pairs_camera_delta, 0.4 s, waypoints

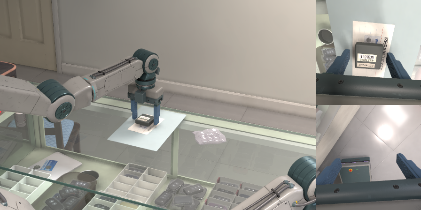R 291 328 1100, -1 90 45, 39 41 -82, 110. L -42 44 1786, -1 89 45, 88 22 -42, 72. Camera 1814, 1 -89 -45

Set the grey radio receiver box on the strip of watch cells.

R: position x=+0 y=+0 z=+0 | L: position x=+0 y=-45 z=-25
